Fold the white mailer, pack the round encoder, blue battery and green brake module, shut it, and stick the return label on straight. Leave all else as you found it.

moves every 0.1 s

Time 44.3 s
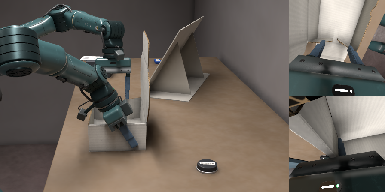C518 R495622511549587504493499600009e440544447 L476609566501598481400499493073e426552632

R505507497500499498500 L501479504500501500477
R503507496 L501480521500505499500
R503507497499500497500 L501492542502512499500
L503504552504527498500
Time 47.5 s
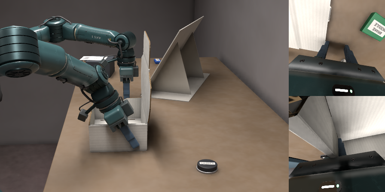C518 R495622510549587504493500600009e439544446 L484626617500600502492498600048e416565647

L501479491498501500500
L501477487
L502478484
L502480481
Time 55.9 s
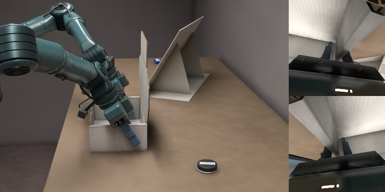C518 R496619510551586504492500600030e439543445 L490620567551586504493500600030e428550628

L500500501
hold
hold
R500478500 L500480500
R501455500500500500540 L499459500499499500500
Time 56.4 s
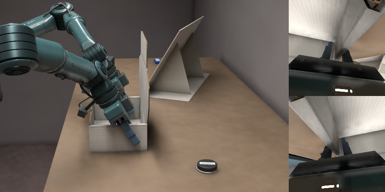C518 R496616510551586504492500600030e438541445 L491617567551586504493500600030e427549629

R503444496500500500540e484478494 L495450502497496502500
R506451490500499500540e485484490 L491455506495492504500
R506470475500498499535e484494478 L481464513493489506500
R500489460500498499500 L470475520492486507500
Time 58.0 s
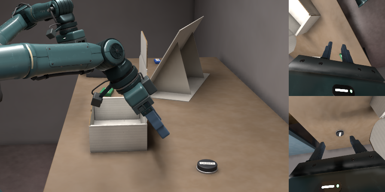C518 R514595476556582510483500598080e426545424 L445592599524597491432523570030e384555660

R553501516501498498500e534507537
R551505515501498498500
R545517513500498498500
R537531511500498498500 L500500500
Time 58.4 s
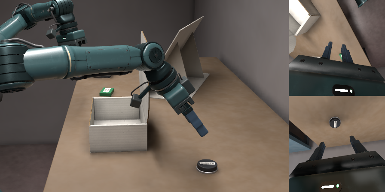C518 R536598482557581512480500598080e439551439 L445592599523597491432523570030e385554660

R521544507
R507548503
R501532501500500498500
R500511500
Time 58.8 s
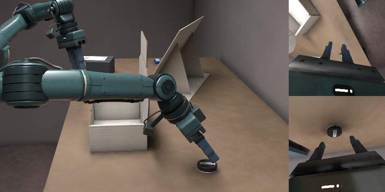C518 R541615484558581512479500598080e444560443 L445592599523597491432523570030e385554660

hold
hold
R502510499
R504520499
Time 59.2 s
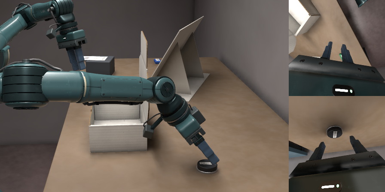C518 R542617484559580513479500598080e444561443 L445592599524597491432523570030e385554660

R503522499
R501516500
R500508500
hold
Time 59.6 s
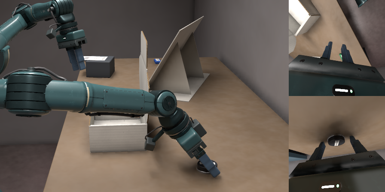C518 R542624483559580512479500598080e445564444 L445592599523597491432523570030e385554660

hold
R500500500500500500460
R500500500500500500460
R500500500500500500460
R500500500500500500460
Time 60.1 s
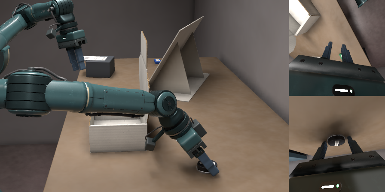C518 R542624483559580512479500598061e445564444 L445592599523597491432523570030e385554660

R500500500500500500460
R500500500500500500460
R500500500500500500490
R500500500500500500490
R500500500500500500490
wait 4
R500477500
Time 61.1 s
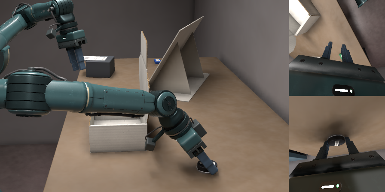C518 R542624483559580512479500598053e445564444 L445592599523597491432523570030e385554660

R500454500500500501500e495477500
R497443499500501502500
R491448498500503503500
R478456495500504505500
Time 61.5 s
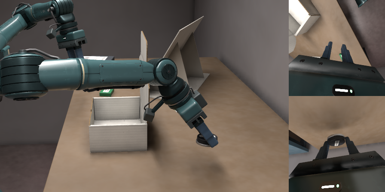C518 R541603483557581512481500598053e442554444 L445592599523597491432523570030e385554660

R463467491500505506500
R453482488500506507500
R448495487500506507500e474483470
R445501487500505507500
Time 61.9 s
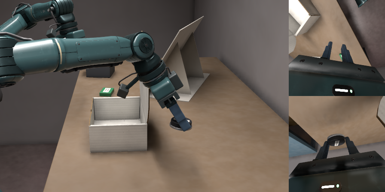C518 R525594480551586508487498599053e433545433 L445592599523597491432523570030e385554660

R444501487500505508500
R444501488500506508500
R445502493499506508500
R449502508499506507500e484492490
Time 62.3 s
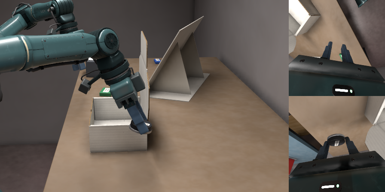C518 R498594475542591503497498600053e421543421 L445592599523597491432523570030e385554660

R456502524500506507500e496488504
R468502540500506507500e510484521
R480501550500505507500e520482534
R487501554500505507500e524484542
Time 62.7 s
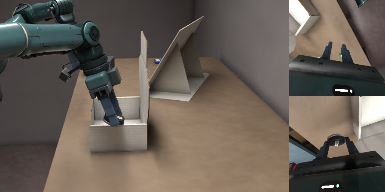C518 R484595487534594500504498600053e424536428 L445592599523597491432523570030e385554660

R489501554500505507500e523487545
R490501554500506507500e521490546
R490502553500506506500e519493547
R490508550501505506500e517498544
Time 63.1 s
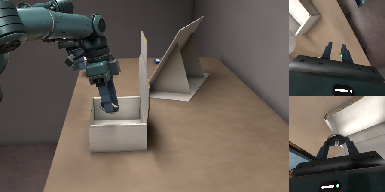C518 R479595513522597497514500599053e433531449 L445592599523597491432523570030e385554660

R491512543501504505500
R495509525500503503500
R498503508500501501500
hold
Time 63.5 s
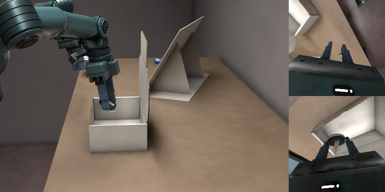C518 R476599525517598496519501598053e437532460 L445592599523597491432523570030e385554660

hold
hold
hold
R498521501
R496543502
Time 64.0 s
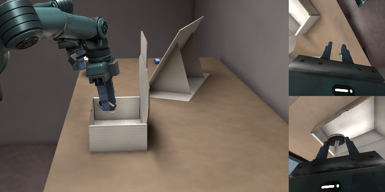C518 R476602525517598497519500598053e438533460 L445592599524597491432523570030e385554660

R497551501
R499546501e510516506
R499535500e507512505
R499523500e504508503
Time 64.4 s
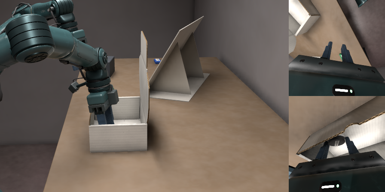C518 R475621526517599496519500598053e442541462 L445592599523597491432523570030e385554660

R500511500
R500504500500500500511
hold
hold
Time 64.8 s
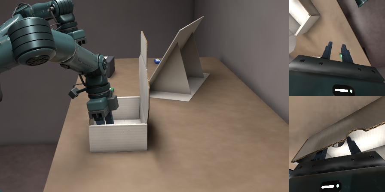C518 R475624526517598496518500598060e443542462 L445592599523597491432523570030e385554660

hold
hold
hold
R500481500
R500462500
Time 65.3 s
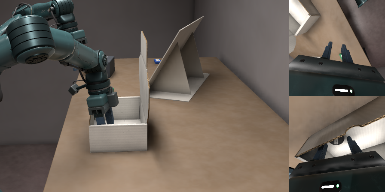C518 R475619526517598497519500598064e442541462 L445592599523597491432523570030e385554660

R500453500
R500456500
R501460500
R500467500e491486500
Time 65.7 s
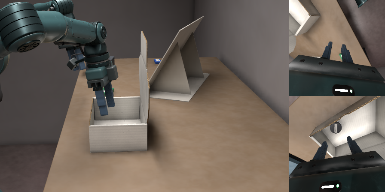C518 R475601526517598497518500598064e438534460 L445592599523597491432523570030e385554660

R500481500
hold
hold
hold
hold
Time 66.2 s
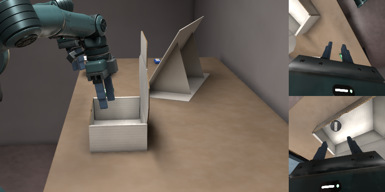C518 R475598526517598497518500598064e437532460 L445592599523597491432523570030e385554660

B500502500
R500500500 B500505499
B500508499
B500511499
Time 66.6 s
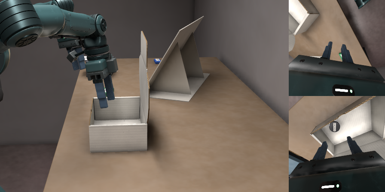C518 R475598528517598497519500598064e436532462 L445592601523597491432523570030e385554662

B501515498
B501519498
B500521498
B500524497
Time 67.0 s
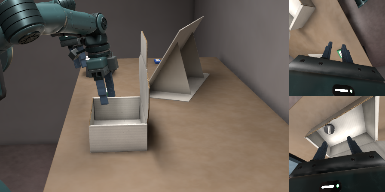C518 R475598534517598496519500598064e436532469 L445592608523597491432523570030e385554670

B501526497
B501529497
B501531497
B501533496
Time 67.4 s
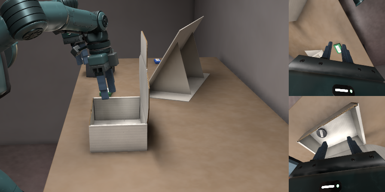C518 R475598546517598496520500598064e435532480 L446592619523597491433523571030e386554682

B501535496
B501536496
B501537496
B501538496
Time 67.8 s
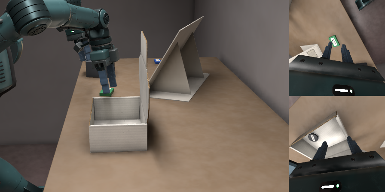C518 R474598560517598496521500598064e434532495 L446592634523597490434523572030e388554697

B501538496
B501539495
B501539495
B501539496
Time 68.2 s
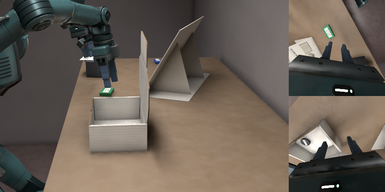C518 R474598575517598496523500597064e433532511 L447592649523597490435523573030e389554714

B501538496
B501537496
B501536496
B501535496
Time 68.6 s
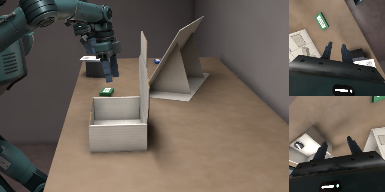C518 R474598592517598495524500597064e432532527 L448592666523597490436523573030e391554730

B500533496
R500500500 B500531497
B501528497
B501526497
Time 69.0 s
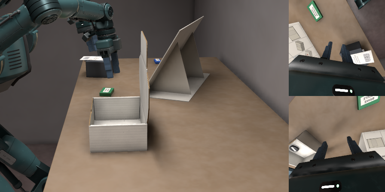C518 R474598604517598495525500597064e431532539 L449592679523597489437523574030e393554743

B501524497
B500521498
B500518498
B500515498
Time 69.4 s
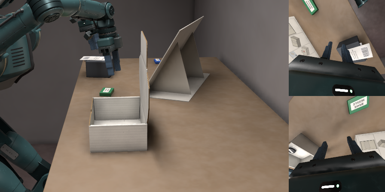C518 R474598612517598495526500597064e431532548 L450592687523597489437523574030e394554752

B501512499
B500508499
B500505499
hold
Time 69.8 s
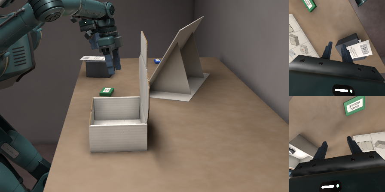C518 R475598615517598495526500597064e431532552 L450592690523597489438523575030e394554756

hold
hold
hold
hold
R494512515501497503532 L515505516494486499540
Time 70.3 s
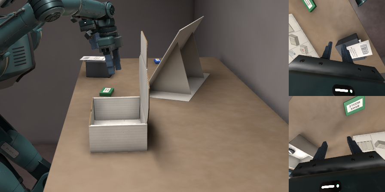C518 R475598615517598495526500597064e431532552 L450592690523597489438523575030e395554756

R487525531501495506500 L530511532487472499540
R485530538501494508500 L536514541484467498540
R485530537502494508500 L536513540485466498540
R485529535502494507500 L536511538485466498537
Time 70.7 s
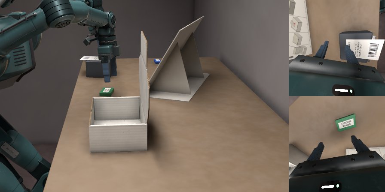C518 R470608627508600498519501598089e437539563 L462597703530594482415535540053e388563759

R486527534502494507500e510517528 L536512539485466498500
R491516522 L536512541485466498500
R497505507 L536512541485467497500
L537512541485466497500
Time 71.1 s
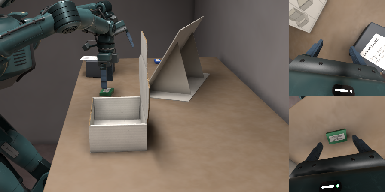C518 R465617639500600500512500599096e440543571 L480603722544588480411540479085e386567760

R500500499 L537512541485466498500
L536511541485466498500e510495497
L536511541485466498500
L536511541485466497500
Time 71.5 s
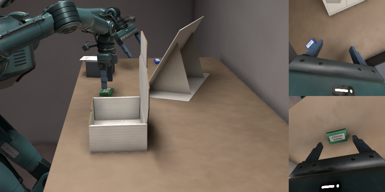C518 R465617638500600500512500599096e440543570 L493607738553583485431532435085e391566759

L536512542486466497500
L536511542486466498500
L535511542485467498500
L535512542485467497500
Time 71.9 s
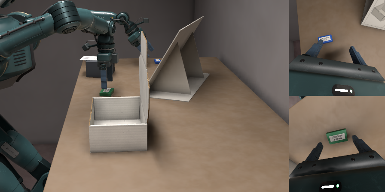C518 R465617638501600500512500599096e440543570 L511613759561579497479513403085e402565755

L533511539487469497500
L521506524492480498500
L508501507
hold
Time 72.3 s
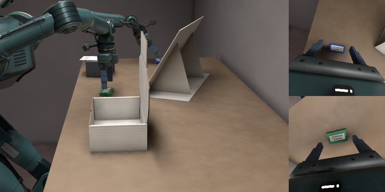C518 R465617638500600500512500599096e440543570 L519617769563578505509500400085e412566750

L501499499
L501502499500499500500
L502511497
L502519495500498500500
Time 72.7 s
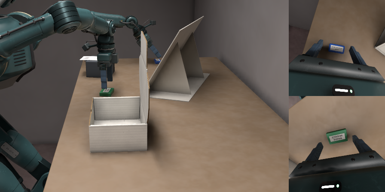C518 R465617638500600500512500599096e440543570 L520618769563578506510500400085e412566750

L501521496e503501498
L501515498e503500498
L500507500e501503500
Le500503501
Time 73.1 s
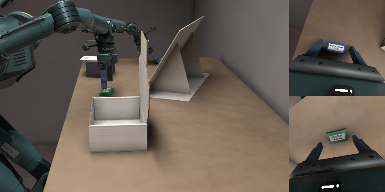C518 R465617638500600500512500599096e440543570 L520625768563578507511500401085e413567749

hold
L500500500500500500460
L500500500500500500460
L500500500500500500460
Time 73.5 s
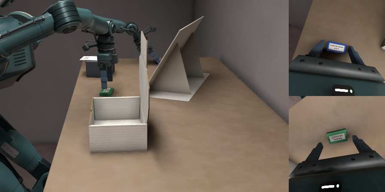C518 R465617638500600500512500599096e440543570 L520625768563578507511500401072e413568750

L500500500500500500460
L500500500500500500460
L500500500500500500490
L500500500500500500490
L500500500500500500490
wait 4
